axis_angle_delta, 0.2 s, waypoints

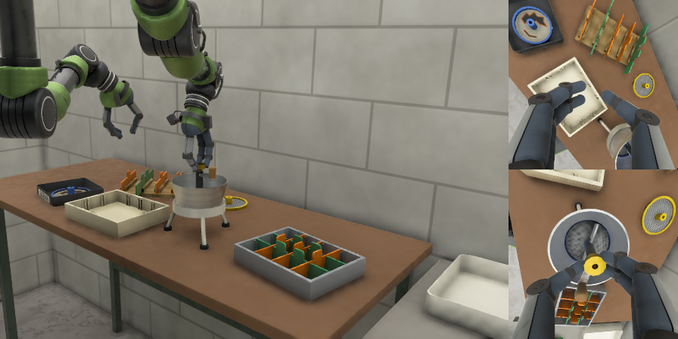R 481 238 198, 13 6 -99, 85 50 14, 20, tips 0 -19 144, 12 18 146, -12 19 146. L 390 505 252, 29 25 -92, 92 -36 19, 22, tips 0 20 145, 12 -19 147, -12 -19 147. Base. Camera -125 -812 497, 58 77 -25, 80 -59 3

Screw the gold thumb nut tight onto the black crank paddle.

right position: -0.1 0.2 0.0; rotation: 0.02 0.02 -1.00 35.0; gripper: 0.5; thumb: 0.0 2.1 -0.9; index: 0.0 -1.8 -0.7; middle: 0.0 -2.1 -0.8
left position: 0.0 0.0 0.0; gripper: 2.2; thumb: 0.0 0.0 0.0; index: 0.0 0.0 0.0; middle: 0.0 -0.1 0.0
base: 0.0 0.0 0.0
